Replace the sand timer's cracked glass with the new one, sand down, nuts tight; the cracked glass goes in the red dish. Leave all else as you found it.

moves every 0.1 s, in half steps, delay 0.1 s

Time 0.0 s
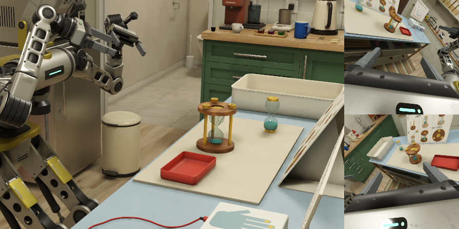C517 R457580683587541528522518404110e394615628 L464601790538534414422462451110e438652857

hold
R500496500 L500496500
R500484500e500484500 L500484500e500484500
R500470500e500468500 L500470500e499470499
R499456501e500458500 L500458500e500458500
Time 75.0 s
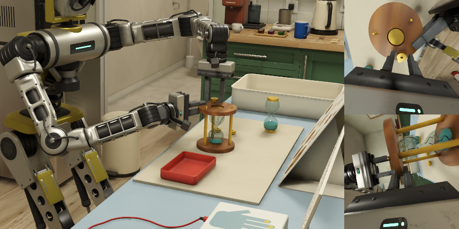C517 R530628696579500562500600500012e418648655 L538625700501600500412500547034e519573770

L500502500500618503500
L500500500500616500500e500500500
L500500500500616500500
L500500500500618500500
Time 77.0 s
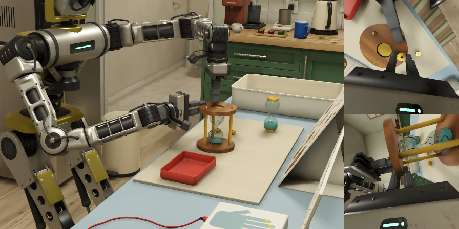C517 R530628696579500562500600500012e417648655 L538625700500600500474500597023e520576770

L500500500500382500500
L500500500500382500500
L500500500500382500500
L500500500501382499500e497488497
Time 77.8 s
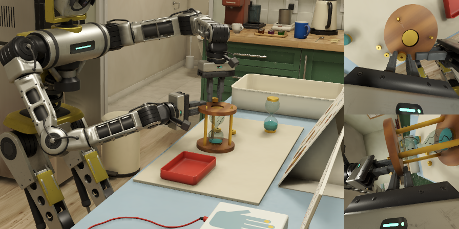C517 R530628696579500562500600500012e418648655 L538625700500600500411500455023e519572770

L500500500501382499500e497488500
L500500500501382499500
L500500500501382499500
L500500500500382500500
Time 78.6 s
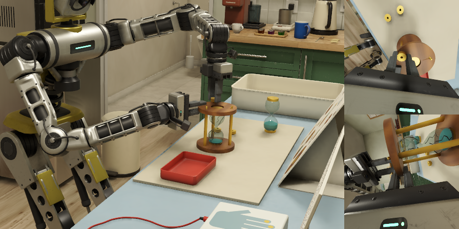C517 R530628696579500562500600500012e417648655 L538625700500600500563500423023e518567770

L500500500500382500500
L500500500500390500500
L500500500500432500500
L500500500500476500500
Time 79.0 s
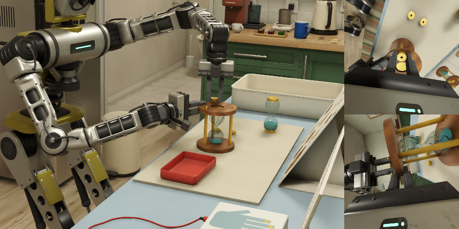C517 R530628696579500562500600500012e417648655 L538625700500600500600500493023e517565769

hold
hold
L500500500500500500511
hold
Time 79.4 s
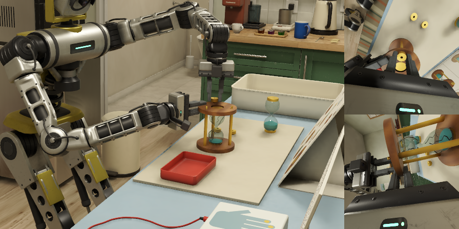C517 R530628696579500562500600500012e417648655 L538625700500600500600500498023e517565769

hold
hold
L500500500500508500500
L500500500500550500500
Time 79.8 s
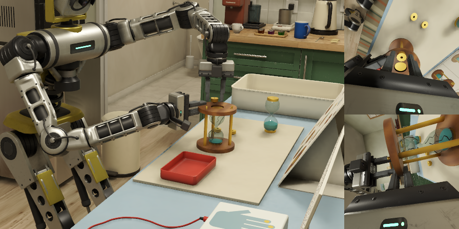C517 R530628696579500562500600500012e417648655 L538625700500600500600500497034e517565769

L500500500500594500500
L500500500500614500500
L500502500500616500500e503508500
L500502500500618500500
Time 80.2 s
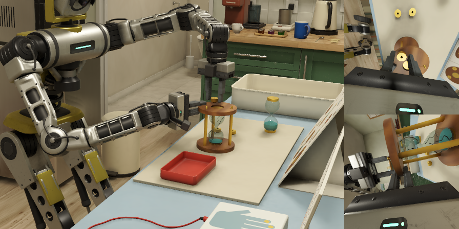C517 R530628696579500562500600500012e417648655 L538625700500600500575500434034e518567770

L500500500500618500500
L500500500500618500500
L500500500500618500500
L501500501500618500500
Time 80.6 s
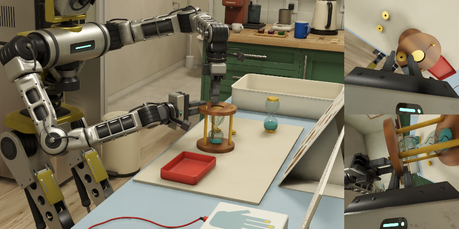C517 R530628696579500562500600500012e417648655 L538625700500600500496500400034e519569770

L500500500499618501500e501504499
L500500500500618500500
L500500500500618500500
L500500500500618500500
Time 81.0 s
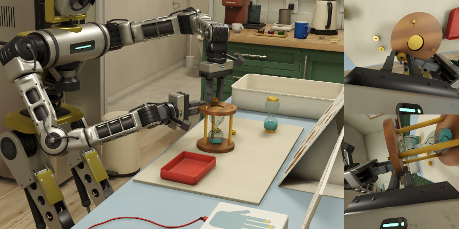C517 R530628696579500562500600500012e417648655 L538625700500600500420500440034e519571770

L500500500500616500500
L500500500500618500500
L500500500499618501500
L500500500500618503500e500502500
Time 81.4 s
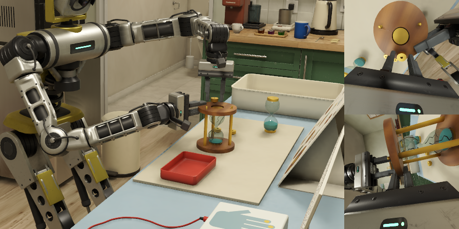C517 R530628696579500562500600500012e417648655 L538625700501600500403500525034e519573770

L500500500500618500500
L499500499500618500500
L500502500500618500500
L500500500500618500500
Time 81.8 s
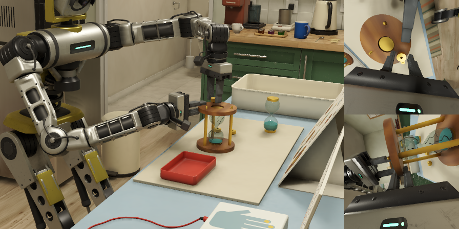C517 R530628696579500562500600500012e417648655 L538625700500600500458500591034e520574770

L500500500500618500500
L500500500500618500500
L501500501500616500500
L500500500500616503500e499496501
